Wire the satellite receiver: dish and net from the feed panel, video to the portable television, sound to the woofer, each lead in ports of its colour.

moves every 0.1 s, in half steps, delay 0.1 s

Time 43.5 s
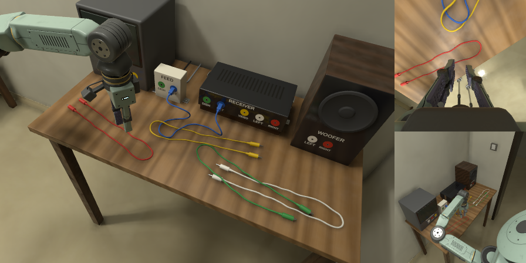C548 R461640378499600500541500409024e374596405

R541512427500576500500
R538512430500572500500
R531510443500560500500
R524508458499546498500
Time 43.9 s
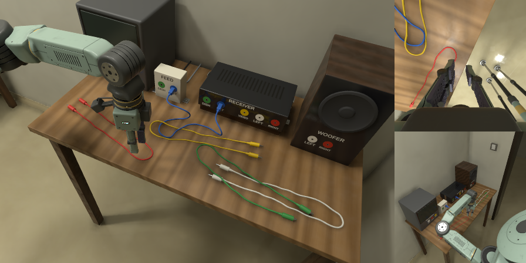C548 R469643363500600500488500401024e387598401

R515504476499526498500
R505502490498510501500
R501500497
R500500500500500500500
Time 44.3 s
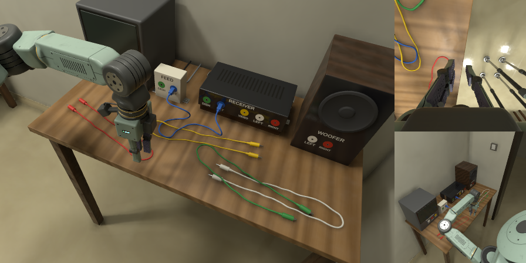C548 R471644359500600500471500404024e393600399

hold
B500499500
B501496501
B503492502
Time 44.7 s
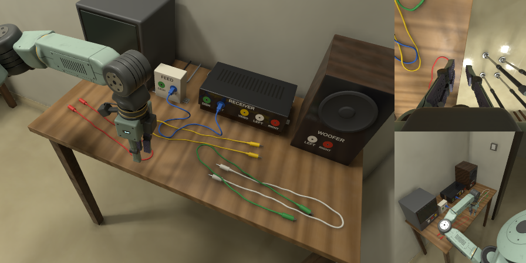C548 R472644359500600500471500404024e393600399

B506487503
B508482504
B509477505
B510473507
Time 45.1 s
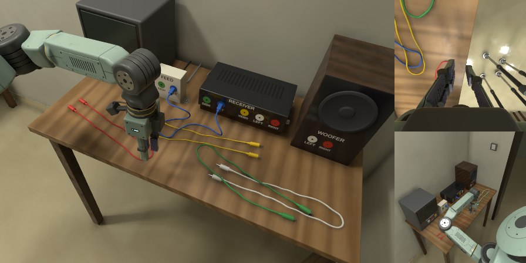C548 R477644360500600500472500404024e397600400

B512470507
B513466508
B515462509
B516460510
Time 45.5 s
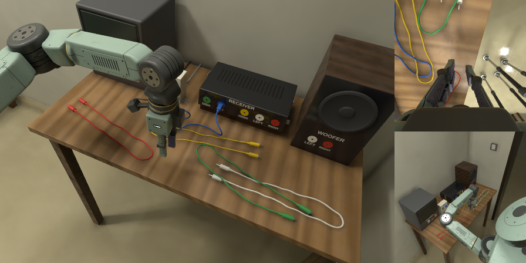C548 R489644364500600500475500403024e407600402

B517459510
B517457510
B517455510
B517455510
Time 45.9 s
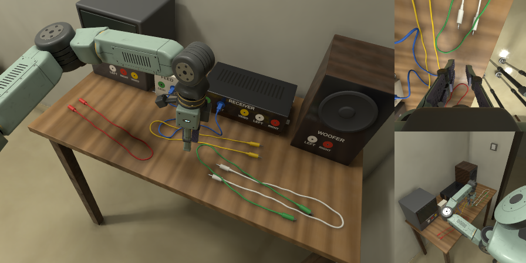C548 R505644369500600500477500403024e422600404

B518455511
B518456511
B518457511
B517458510
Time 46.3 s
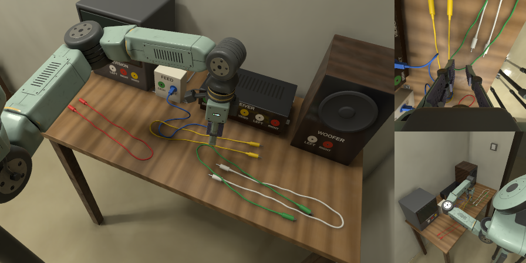C548 R522644375500600500480500402024e438600408

B516460509
B514463508
B513467508
B512470508
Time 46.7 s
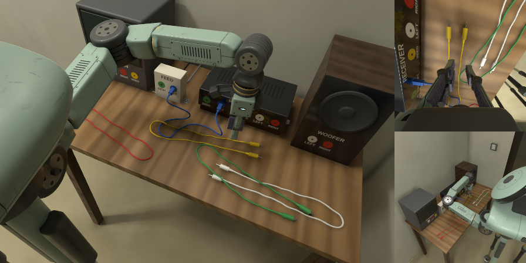C548 R537644381500600500483500401024e452600411

B511473507
B509477505
B507481504
B505486503
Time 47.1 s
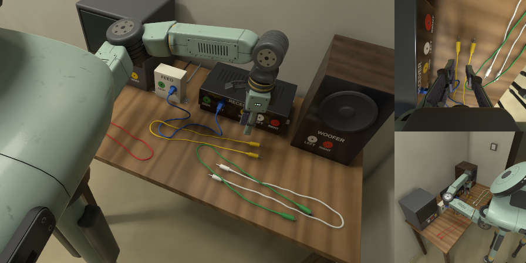C548 R547644385500600500485500401024e462600414

B504490502
hold
hold
hold
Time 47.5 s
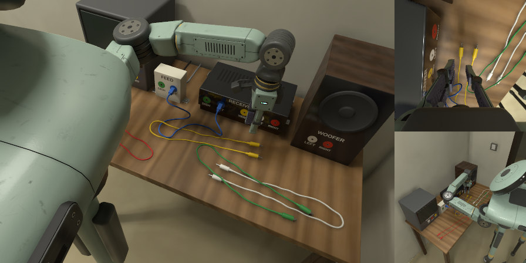C548 R550644386500600500485500401024e466600415

hold
hold
hold
R497506499
R497516497
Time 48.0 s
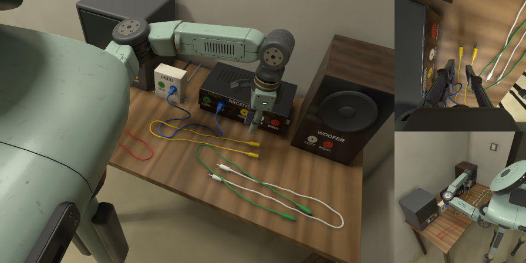C548 R549644386500600500485500401024e466600415

R496528495
R498536494
R499532498
R500524500
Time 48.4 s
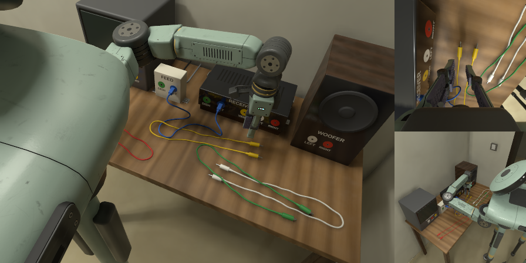C548 R549649385500600500485500401024e465602416

R500512500
R500506500
hold
hold
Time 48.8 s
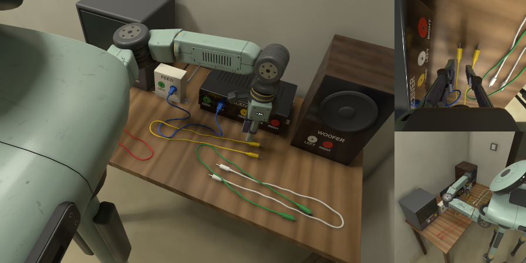C548 R549652385500600500485500401024e465604416

hold
R506506500500502500500
R513514500500504500500
R517528501500506500500
R513538502
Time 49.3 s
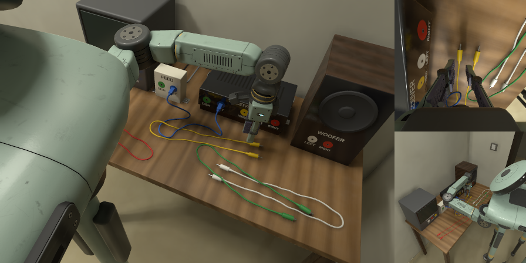C548 R550654385500600500484500401024e466605416

R509540501500502500500
R504534499
R500524500
R498514501
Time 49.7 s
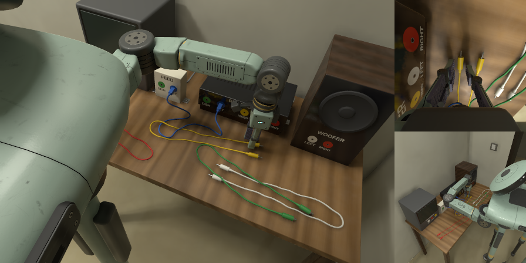C548 R552661386500600500482500402024e468608416

hold
hold
R500504500500500500490
R500504500500500500490
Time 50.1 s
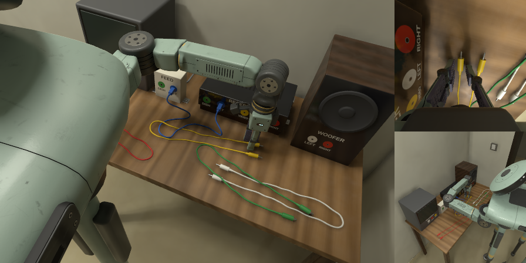C548 R552663386500600500482500402024e467609416

R500504500500500500490
R500504500500500500479
hold
hold
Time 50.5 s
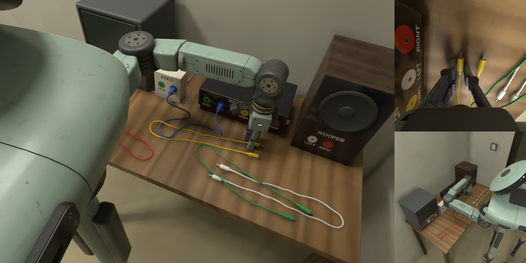C548 R552663386500600500482500402013e467609416

hold
hold
hold
hold
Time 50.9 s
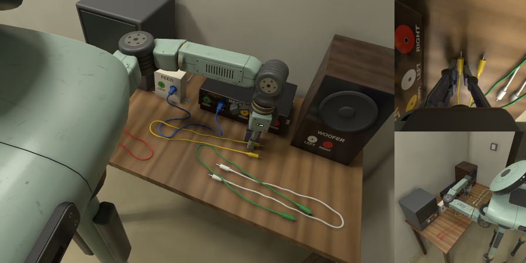C548 R552663386500600500482500402012e467609416

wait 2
R500494500
R500482500
R498462501500498500500
R497448503500492500500
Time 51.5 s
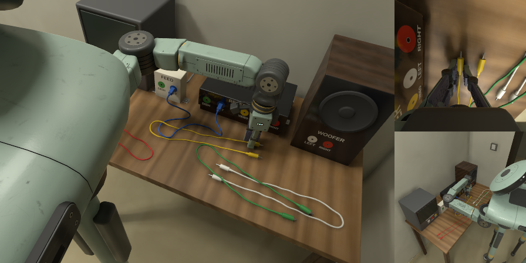C548 R552662386500600500482500402012e467608416

R494450506500476500500
R491460510501458502500
R486472515501442502500
R483480518499432503500
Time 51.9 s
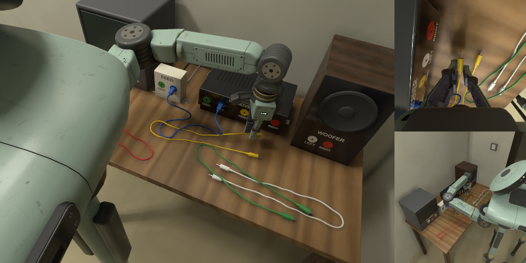C548 R551652387500600500499500400012e466603416

R482484521498426501500
R483484518500426500500
R483486518501426502500
R483486518499426503500
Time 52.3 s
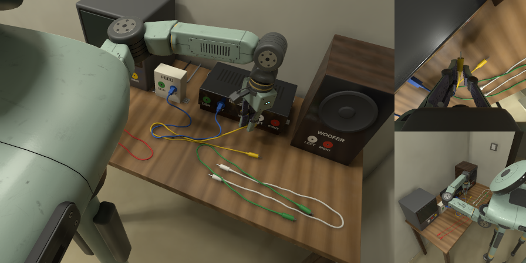C548 R547648391499600500548500412012e462599416

R484488520498428501500
R484494516498436501500
R487506513500452500500
R492516509500468500500
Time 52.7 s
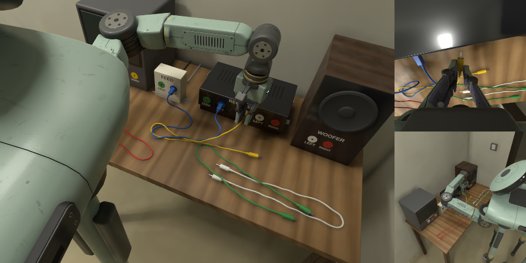C548 R544645395499600498585500447012e457596417

R497518503500484500500
R498516501
R500510500
hold
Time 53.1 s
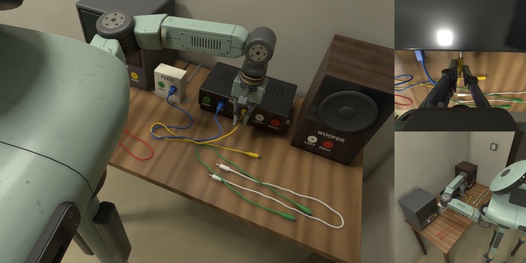C548 R543649396499600498592500461012e455596417

R500502500
hold
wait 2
R501500504
R502500506502498499500
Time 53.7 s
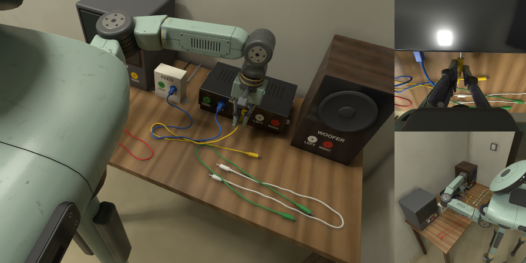C548 R543650396499600498592500461012e455597417

R503500508
R503500509
R504500511
R506500513
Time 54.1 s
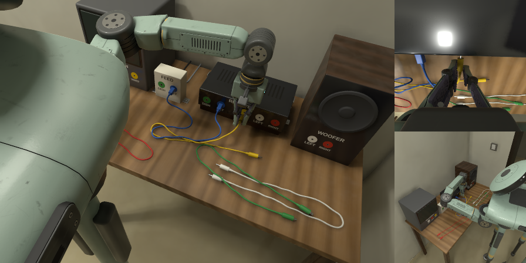C548 R543650397500600499592500462012e455597417

R506500511
R505500509
R504500507
hold
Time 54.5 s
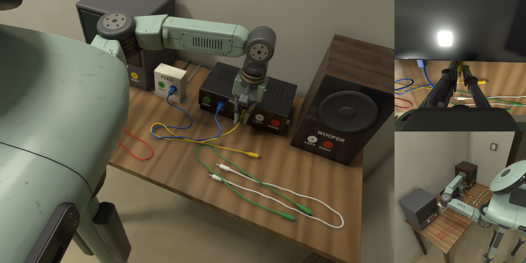C548 R544649399499600499592500462012e456597417

hold
R505500509
R507500515504500499500
R508500518
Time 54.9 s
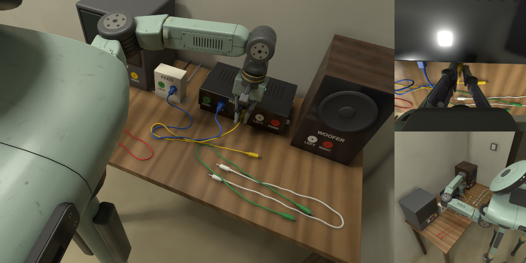C548 R544649399499600498592500462012e456597417

R510500522
R509500520503500497500
hold
hold
R502500506
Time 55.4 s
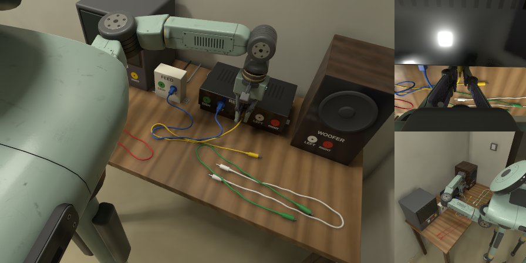C548 R545649401499600499592500461012e457597417

R499500498
R499500496
hold
hold
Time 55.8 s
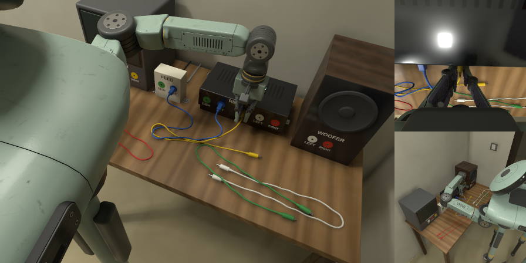C548 R545650401500600500592500462012e456597417

R500498500500500500513
R500500500
hold
hold
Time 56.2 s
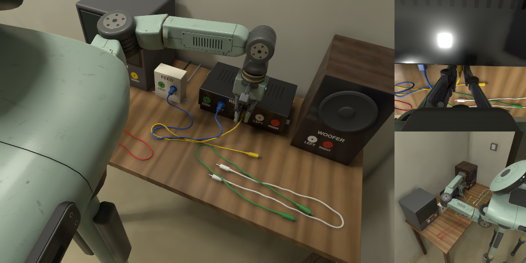C548 R545649400500600500592500462018e456597417

hold
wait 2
R500490500
R499480498500502500500
R500468494502508499500
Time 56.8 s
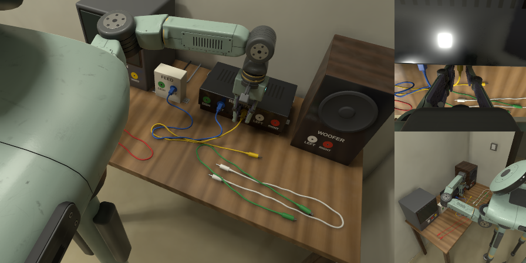C548 R545649400500600500592500462025e456596417

R502466487502520499500
R504472475502538499500
R506486466502554499500
R507494459503566497500
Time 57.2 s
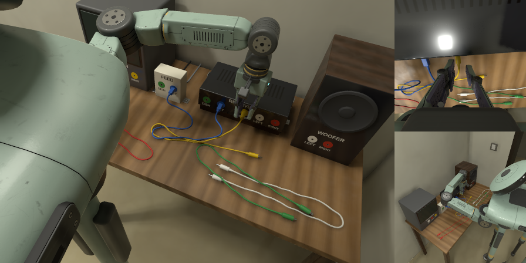C548 R545643398501600501586500449025e457594416

R507500459503570497500
R507504458503572497500
R509504457503574495500
R509502457503576495500
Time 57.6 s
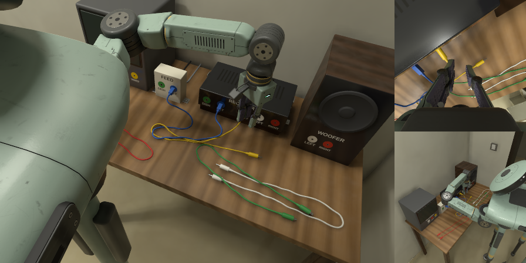C548 R546642389504600503550500414025e459595416

R507504458501574496500
R507508459501568496500
R509514463498562494500
R505528471499548496500
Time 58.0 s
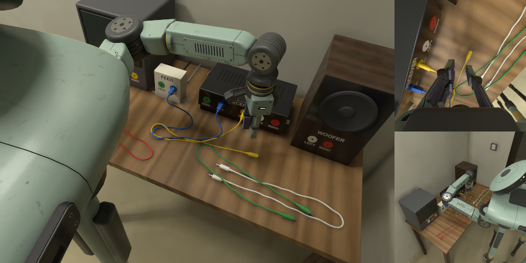C548 R548643380509600500500500400025e462599416

R502538482499530498500
R501536491
R501528497500504500500
R498516501
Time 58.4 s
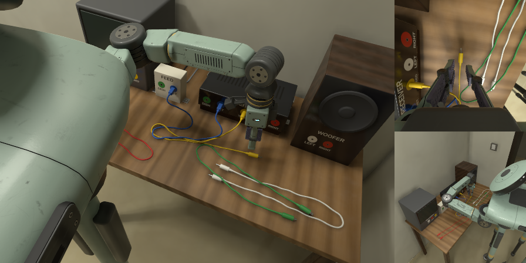C548 R549650376510599497475500403025e463605417

hold
hold
hold
R500508500500502500500
R500516500500504500500
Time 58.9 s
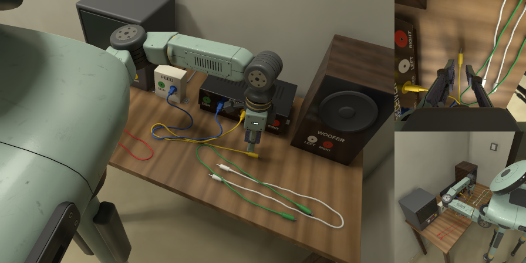C548 R549652376510599498475500403025e463605417

R498530501500506500500
R498538501500506500500e497526503
R497540499e497530503
R499534498
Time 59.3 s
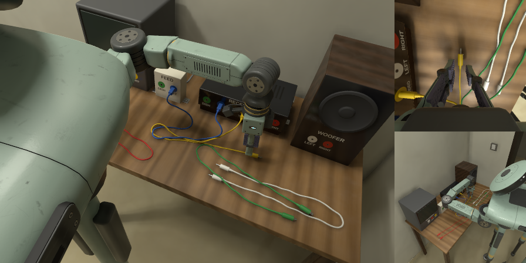C548 R548657376510599497471500404025e462609417

R500522500
R500512500
hold
R500504500
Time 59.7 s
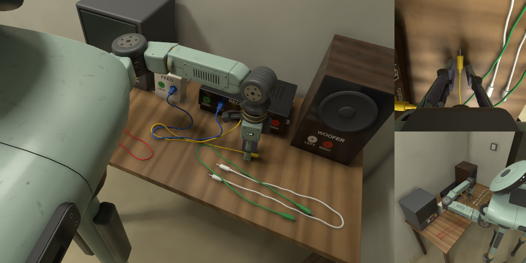C548 R548662376510599497471500404025e462612418

R500504500498500501475
hold
hold
hold
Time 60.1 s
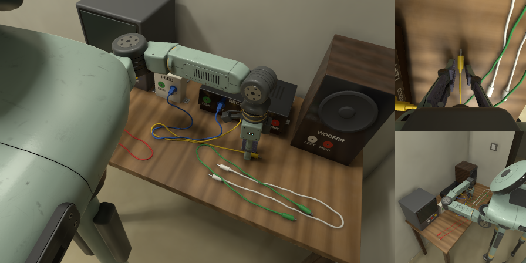C548 R548662376510599497471500404019e462612418

hold
hold
hold
hold
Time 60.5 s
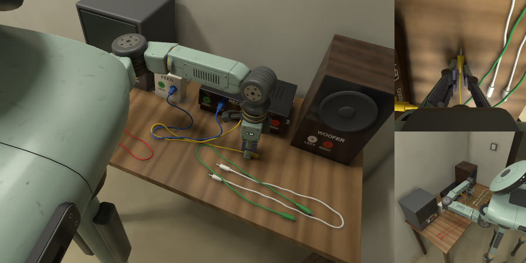C548 R548662376510599497471500404012e462612418

R496494493499494498500
R492482488500488500500
R485460482500478500500
R473444475500466500500
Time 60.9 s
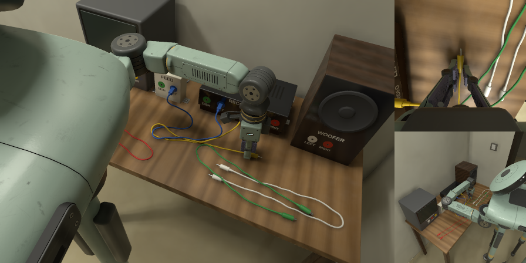C548 R547661375510599498475500403012e462611418

R451436479501456502500
R430436486499450504500
R411436492497444505500
R399438496497442505500
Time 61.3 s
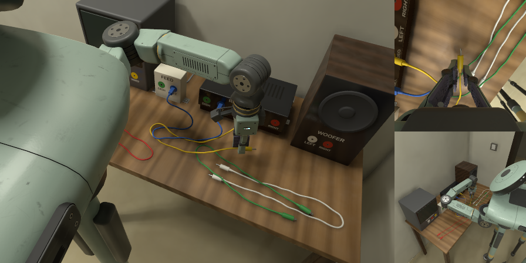C548 R538648371510599501504500400012e457602418

R395446508499446504500
R393456521499452503500
R395468540499460503500e377480491
R396478554499468503500e359472476
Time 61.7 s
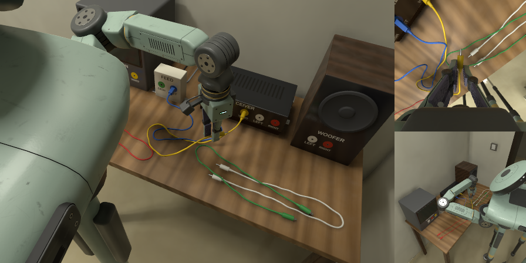C548 R517637372508600504542500409012e438595418

R398484562500472500500e358490468
R394486567502474499500e353494452
R395486569502474499500e357494439
R397486569502474499500e366498429
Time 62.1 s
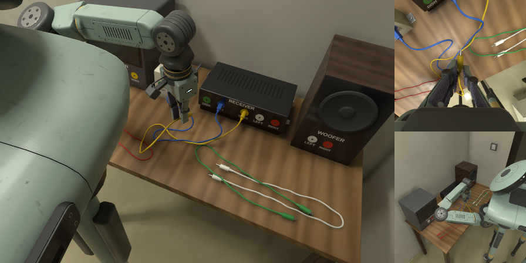C548 R495633384508600505561500420012e408592412

R399490570502474499500e378494419
R402500573502474499500e397504421
R410514577502474499500e416524433
R418530583502474499500
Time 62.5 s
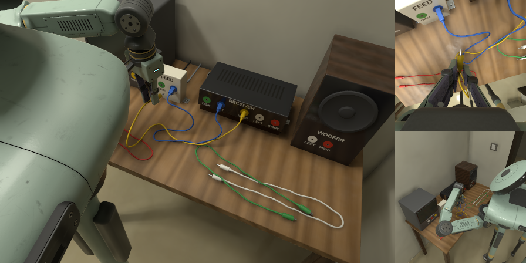C548 R474631399508599508575500433012e381592396

R426542586503474501500
R430548587504474501500
R435550588504476501500
R441548583504478499500
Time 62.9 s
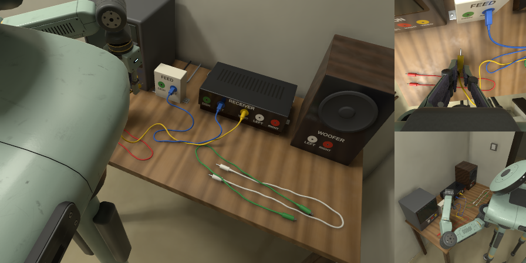C548 R458639416507599510586500449012e370601386

R461542572503482501500
R482534559503488501500
R496524539
R503514522
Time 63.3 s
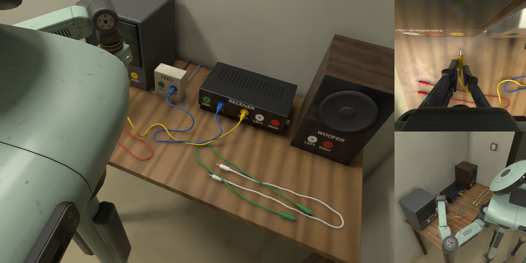C548 R449648431505599512592500460012e367607384

R506506511
hold
hold
R503500501
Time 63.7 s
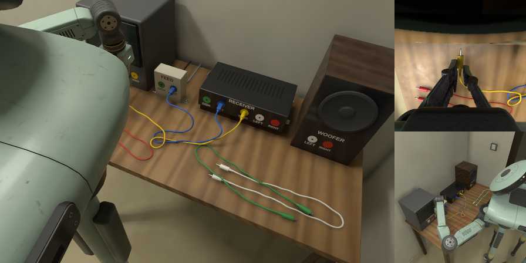C548 R449650435505599513592500461012e368608385

hold
hold
hold
R501500504
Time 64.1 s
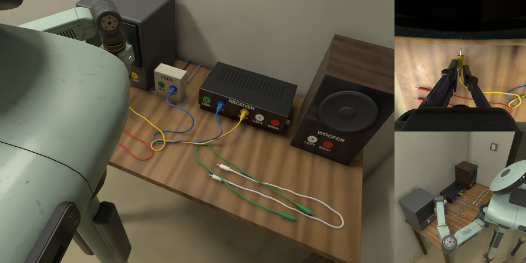C548 R449650435505599513592500461012e368608386

R503500508
R503500509
R503500509
R504500511
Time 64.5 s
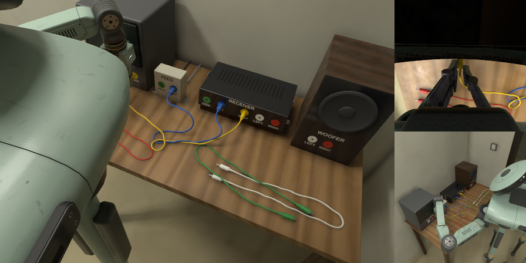C548 R450650436505599512592500461012e369608386

R504500511
R506500511
R505500509
hold
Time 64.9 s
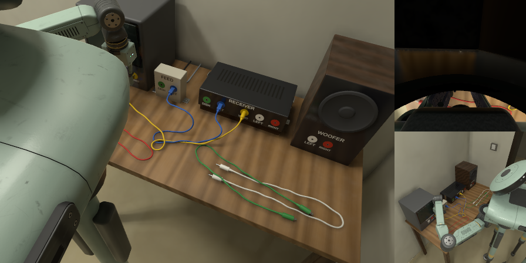C548 R450650438505599512592500461012e370608388

hold
R503500503
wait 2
R504498505507502496500
R505494509515502493500
R506494511515500493500
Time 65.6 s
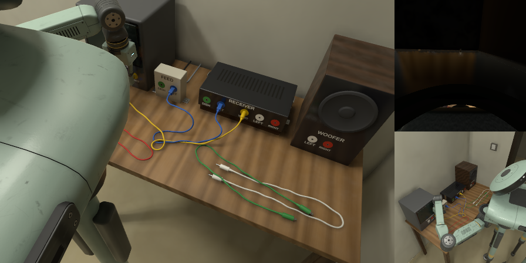C548 R451650439505599513592500461012e370608388

R507494515513500494500
R508496516511500494500
R507498515511500494500
R507498515
